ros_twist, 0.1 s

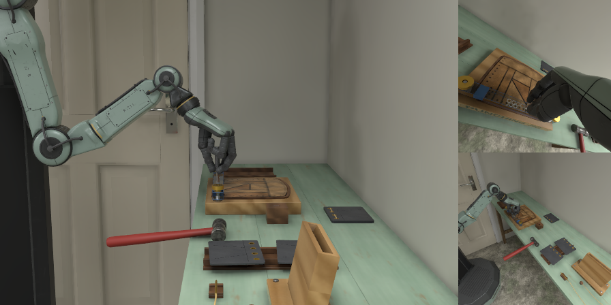R 372 417 919, 0 0 -100, 75 66 0, 2, tips 20 44 148, 31 65 150, 8 65 150, -14 50 69. Base. Camera 1588 -480 1210, -78 60 -16, 61 79 0

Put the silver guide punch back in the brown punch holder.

twist: {linear: {x: 0.034, y: -0.031, z: 0.005}, angular: {x: 0.00, y: 0.00, z: 0.00}}
gripper: {position: 0.000}
thumb: {thumb_x: -0.001, thumb_y: 0.014, thumb_z: -0.005}
index: {index_x: -0.001, index_y: -0.012, index_z: 0.001}
middle: {middle_x: 0.004, middle_y: -0.014, middle_z: -0.007}
ring: {ring_x: 0.002, ring_y: 0.019, ring_z: -0.007}
cmd_vel: {linear: {x: 0.000, y: 0.000}, angular: {z: 0.00}}
